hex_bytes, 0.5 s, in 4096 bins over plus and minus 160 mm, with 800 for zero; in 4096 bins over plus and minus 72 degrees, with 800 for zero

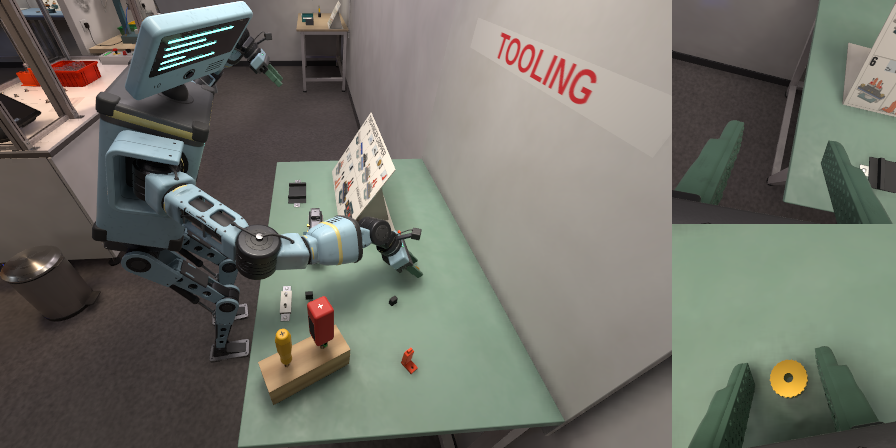R 249 716 622, 68 73 4, 8 -2 -100, 46. L -226 404 1331, 65 76 6, 9 0 -100, 58. Base. Camera 1590, 1 66 75, 100 -1 0

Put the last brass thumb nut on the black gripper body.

7C07F9845800800800F31800800800800800800797800800800
